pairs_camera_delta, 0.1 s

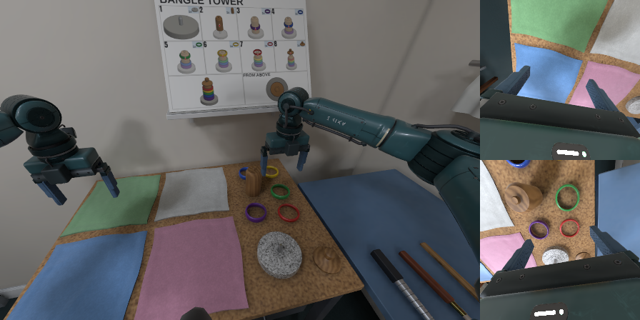R 132 28 563, 0 82 57, 98 -12 17, 110. L -376 87 446, 0 82 57, 98 -12 17, 110. Base. Head -12 35. Camera 1308, 0 -82 -57

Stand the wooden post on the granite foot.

R: position x=-3 y=+0 z=+1 rotation rx=+0.8 ry=-0.1 rz=+0.2 | L: position x=+0 y=+0 z=+0 | base forward=+0 left=+0 turn_left=+0.0 | head pan=+0.0 tilt=+0.1
